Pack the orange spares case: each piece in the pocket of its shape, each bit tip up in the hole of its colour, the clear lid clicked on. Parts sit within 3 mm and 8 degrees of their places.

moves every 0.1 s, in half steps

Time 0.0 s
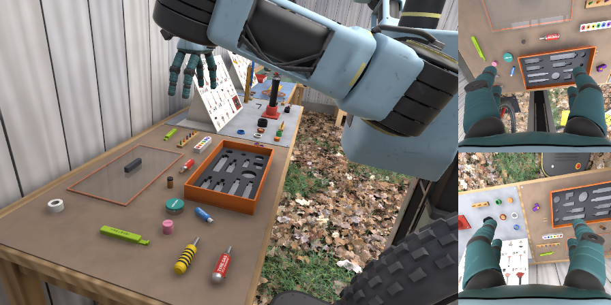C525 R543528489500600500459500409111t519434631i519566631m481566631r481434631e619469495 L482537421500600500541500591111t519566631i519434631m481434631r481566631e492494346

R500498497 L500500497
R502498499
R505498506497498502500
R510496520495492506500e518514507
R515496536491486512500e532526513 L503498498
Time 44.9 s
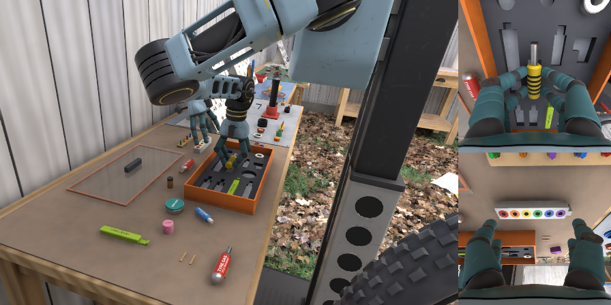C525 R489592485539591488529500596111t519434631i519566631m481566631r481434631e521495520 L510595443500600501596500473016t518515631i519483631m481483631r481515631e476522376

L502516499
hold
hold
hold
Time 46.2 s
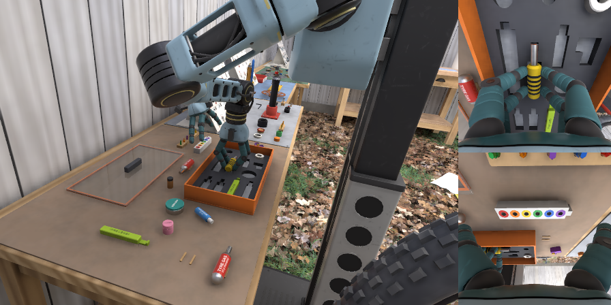C525 R489592485539591488529500596111t519406613i519593614m481591615r481408614e521495520 L510597443500600501596500473016t518515631i519483631m481483631r481515631e477523376

hold
R502504499t500506505i500493505m500493505r500507505 Lt500495498i500511496m500511496r500490496
R502510499t500513509i500487509m500487509r500513509 Lt500498499i500504499m500504499r500497499
R502522499t500513508i500487508m500487508r500513508 Lt500501500i500499500m500499500r500501500
R502530499t500511507i500488508m500489507r500512508 Lt500503500i500496500m500496500r500503500
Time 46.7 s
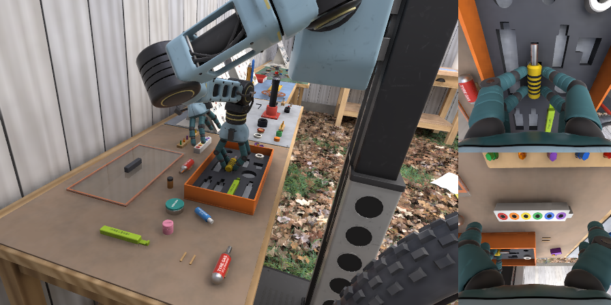C525 R489594485539591488529500596111t519418622i519582621m481581623r481419622e521496520 L510597443500600501596500473019t518517631i519482631m481482631r481517631e477523376

R502532499t500498499i500500499m500501499r500499499 Lt500503500i500496500m500496500r500503500
R502526499t500506503i500490505m500492504r500509504 L500496497
R502518499t500505503i500495503m500495503r500506503 L498484491500496500500t500502500i500499500m500499500r500503500
R502510499t500510505i500489506m500488506r500512506 L495468481500490500500
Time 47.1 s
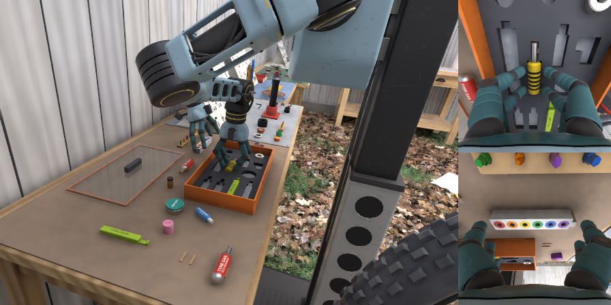C525 R489598485539591488529500596111t519424625i519575626m481575626r481426626e520499518 L510596442500600501597500474025t518520631i519479631m481479631r481520631e477523376

R502506499t500511507i500493505m500491506r500508506 L487448460498476501500t500501500
Rt500511506i500490505m500489505r500509505 L477438437496462501500t500501500
Rt500510504i500490504m500490503r500509503 L464444409494446502500
Rt500501500i500497501m500498500r500502500 L454462387493434500500t500503500i500497500m500497500r500503500
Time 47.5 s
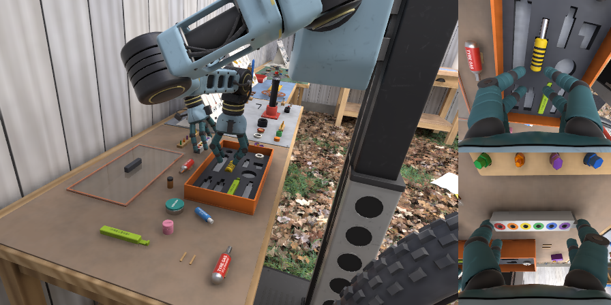C525 R489599485539591488529500596111t519431629i519570629m481563631r481436631e520499518 L506588433499600500600501494026t518521631i519479631m481478631r481521631e474520368

R502500499t500505501i500490503m500494502r500507502 L444480364490420500500t500503500
Rt500509503i500483505m500489503r500512503 L441492349489412498500
Rt500511504i500482506m500487504r500513504 L437496337488404497500i500499500m500499500
R503496498t500512504i500481506m500488503r500512503 L435498331488400494500
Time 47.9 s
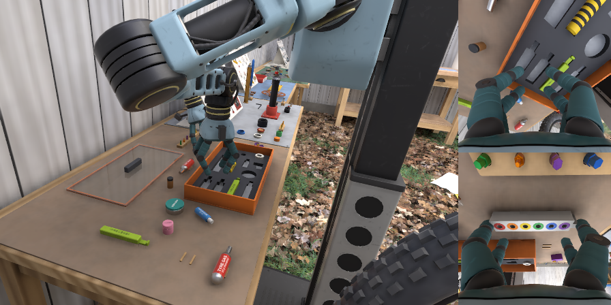C525 R489599485539591488529500596111t519431629i519569629m481553634r481446634e520499518 L497586410502600495592500538031t518524631i519476631m481476631r481524631e475516345

R506484491 L433500330488400494500
R509468483 L434500334490402493500
R520444460 L439500343490410493500
R531426439 L444502357492418493500
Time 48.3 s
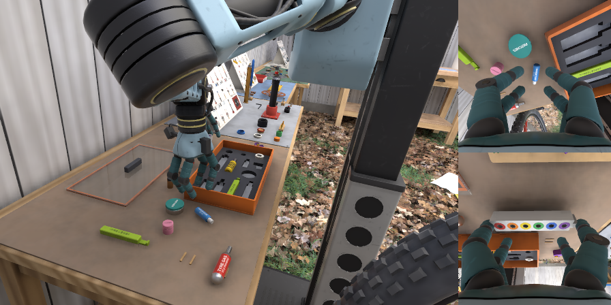C525 R490594481539591488529500596111t519432629i519569629m481548635r481451635e521497519 L487586385510599493562499579031t518524631i519476631m481476631r481524631e485506320

R545422411 L452514378492430493500
R553430392502498499500 L462524401494442495500
R559452380 L474532429495460496500
R561474378 L483530455497474500500
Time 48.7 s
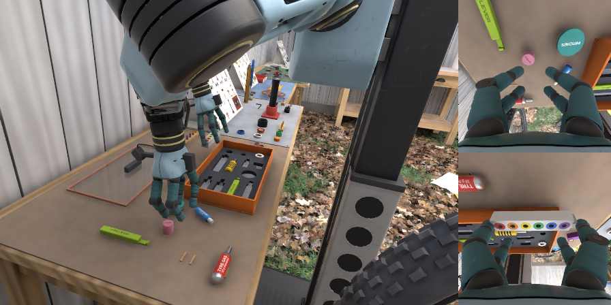C525 R498584466538592490528499596111t519432629i519569629m481548635r481451635e519490519 L482590371515599494536500593031t518524631i519476631m481476631r481524631e494499310

R557494386499498498500e468500454 L493522478
R551508401e468510451 L498512491
R540522427e475516461
R527536452e483526468 Le497502502
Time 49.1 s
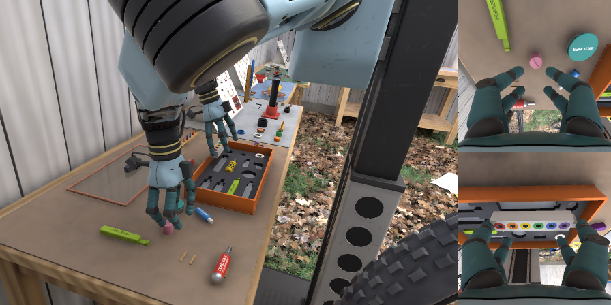C525 R505585451539591490527499596111t519432629i519569629m481548635r481451635e514490512 L481592368515599495532500595031t518524631i519476631m481476631r481524631e495499309

R516540475
R507536490
R505526496
hold
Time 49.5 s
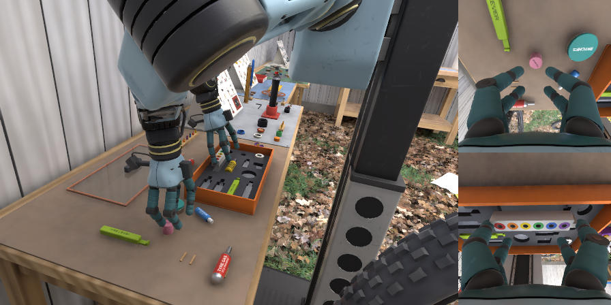C525 R506590449540591489527499596111t519432629i519569629m481548635r481451635e513494509 L481592369515599495532500595031t518524631i519476631m481476631r481524631e494499309

hold
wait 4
L502498503
L504498505
hold
